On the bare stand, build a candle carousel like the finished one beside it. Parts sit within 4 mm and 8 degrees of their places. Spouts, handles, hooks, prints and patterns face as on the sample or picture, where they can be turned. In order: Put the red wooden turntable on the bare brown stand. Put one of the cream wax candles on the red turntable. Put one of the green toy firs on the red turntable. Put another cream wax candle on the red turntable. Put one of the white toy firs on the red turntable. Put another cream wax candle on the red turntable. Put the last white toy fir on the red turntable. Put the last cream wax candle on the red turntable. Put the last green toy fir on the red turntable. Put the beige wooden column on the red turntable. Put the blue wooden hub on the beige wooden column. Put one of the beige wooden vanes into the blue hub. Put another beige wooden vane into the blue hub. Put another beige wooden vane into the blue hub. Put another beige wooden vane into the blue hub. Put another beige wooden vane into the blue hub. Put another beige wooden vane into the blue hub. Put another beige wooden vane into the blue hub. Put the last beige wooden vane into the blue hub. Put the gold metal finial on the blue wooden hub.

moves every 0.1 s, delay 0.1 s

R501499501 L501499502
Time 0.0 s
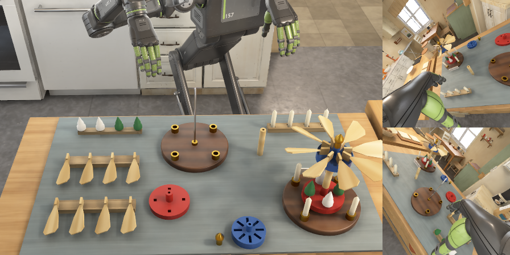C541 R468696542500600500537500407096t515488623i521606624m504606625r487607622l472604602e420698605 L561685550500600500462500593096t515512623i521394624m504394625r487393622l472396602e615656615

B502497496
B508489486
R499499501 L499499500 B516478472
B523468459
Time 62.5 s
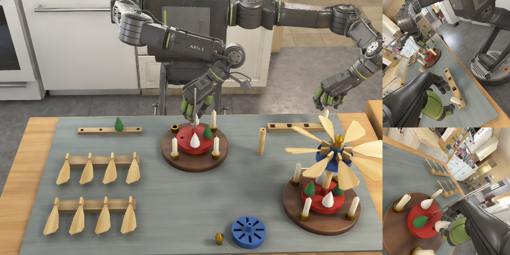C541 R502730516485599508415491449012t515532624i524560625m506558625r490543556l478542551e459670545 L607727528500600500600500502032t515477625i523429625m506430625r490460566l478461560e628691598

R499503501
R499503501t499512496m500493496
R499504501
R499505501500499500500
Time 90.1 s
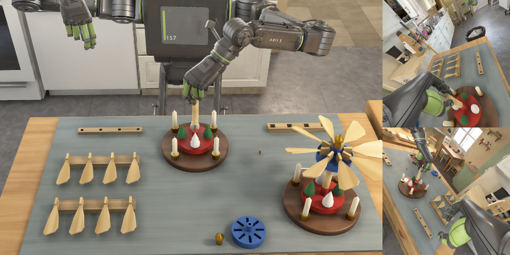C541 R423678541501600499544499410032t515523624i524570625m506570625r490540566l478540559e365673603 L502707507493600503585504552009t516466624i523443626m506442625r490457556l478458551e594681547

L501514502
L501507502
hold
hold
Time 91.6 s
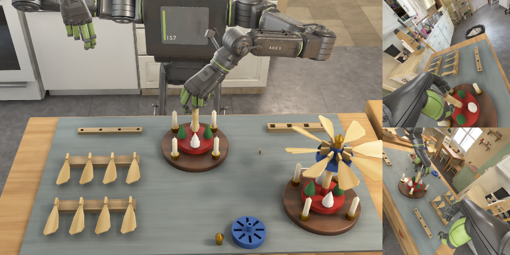C541 R423678541501600499544499410032t515523624i524570625m506570625r490540566l478540559e365673603 L502711508493600504585504552033t515477624i523429626m506429625r490460563l479460558e594683547

L501482500
L504479494500497501500l500500501
L510486484500492503500
L517496471501486506500e508502505
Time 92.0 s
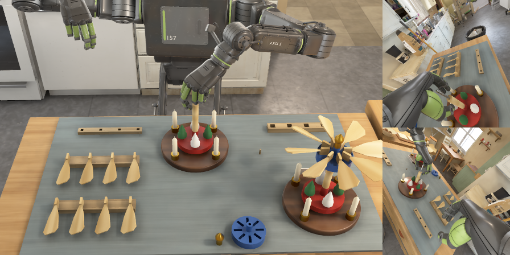C541 R423678541501600499544499410032t515523624i524570625m506570625r490540566l478540559e365673603 L503705505492600503584505555033t515477624i523430626m506429625r490460566l479461559e594681547

L523504461502479509500e511505507
L526510457502475511500
L525513458501473511500
L523513461501472511500
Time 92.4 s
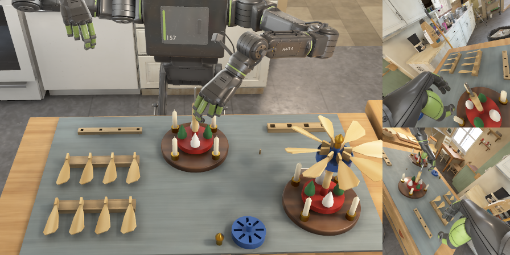C541 R423678541501600499544499410032t515523624i524570625m506570625r490540566l478540559e365673603 L512708488477597501560513579033t515477624i523430626m506429625r490460566l479461560e598685550

L522514463501471511500
L520515465501471511500
L519516466501472512500
L518516466502472512500e495509495
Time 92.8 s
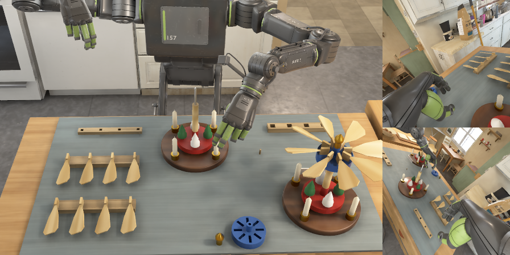C541 R423678541501600499544499410032t515523624i524570625m506570625r490540566l478540559e365673603 L520714471462592491519518597033t515477624i523430626m506429625r490460566l479461560e599690550

L517516465502471511500e492506493
L517516464501471511500
L517516463501471511500
L517516460502471512500
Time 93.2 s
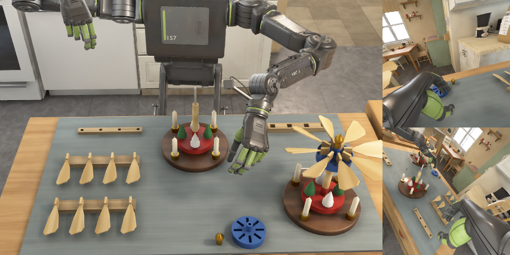C541 R423678541501600499544499410032t515523624i524570625m506570625r490540566l478540559e365673603 L528721454454585475474514596033t515477624i523430626m506429625r490460566l479461560e594694547

L517516457501471512500
L515516456501474510500
L512515459501478508500
L509514469501484506500
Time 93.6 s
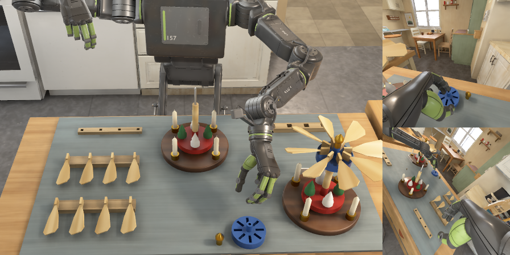C541 R423678541501600499544499410032t515523624i524570625m506570625r490540566l478540559e365673603 L534729434453578459437503578033t515477624i523430626m506429625r490460566l479461560e579698539

L505516483500491503500
L502513494500496501500e487504497
L501505499e494498498
Le497498499
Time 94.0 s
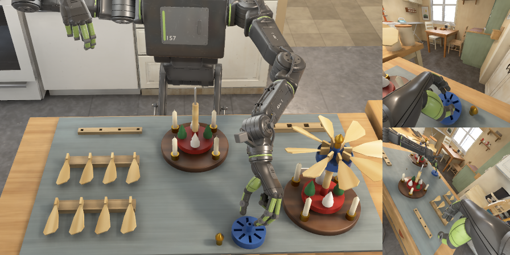C541 R423678541501600499544499410032t515523624i524570625m506570625r490540566l478540559e365673603 L536735427455577454428500569033t515477624i523430626m506429625r490460566l479461560e572700537

hold
hold
L500505500499500501500
R501499501 L500510500
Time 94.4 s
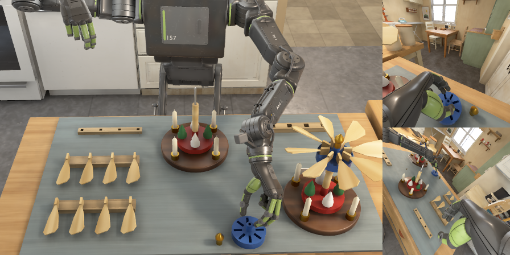C541 R423678541501600499544499410032t515523624i524570625m506570625r490540566l478540559e365673603 L536735427455577454428500569033t515477624i523430626m506429625r490460566l479461560e572700537

L500513500
L500513501
L500511501500499501500
L501506501
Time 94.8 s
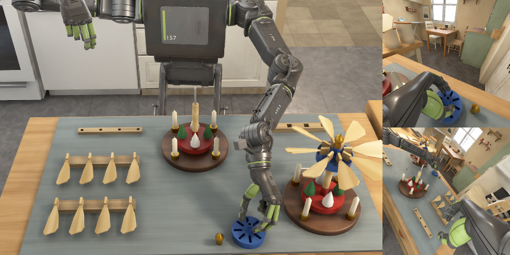C541 R423678541501600499544499410032t515523624i524570625m506570625r490540566l478540559e365673603 L536742426455576453428500569033t515477624i523430626m506429625r490460566l479461560e571703537

L501502502500500500500
hold
L501499501
hold
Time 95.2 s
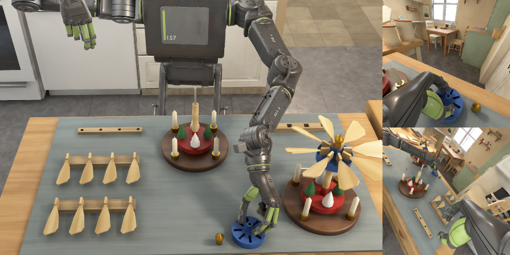C541 R423678541501600499544499410032t515523624i524570625m506570625r490540566l478540559e365673603 L536743426455576453428499569033t515477624i523430626m506429625r490460566l479461560e571704537

hold
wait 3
L500498502
hold
L501499501
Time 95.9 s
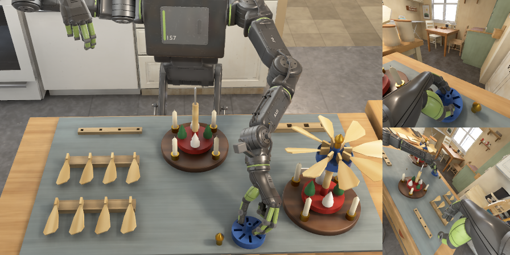C541 R423678541501600499544499410032t515523624i524570625m506570625r490540566l478540559e365673603 L535743427455576453428499569033t515477624i523430626m506429625r490460566l479461560e571704537

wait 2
Lt500495500i500506500m500505500
hold
Lt500495500i500506500m500505500
Lt500496500i500506500m500499500
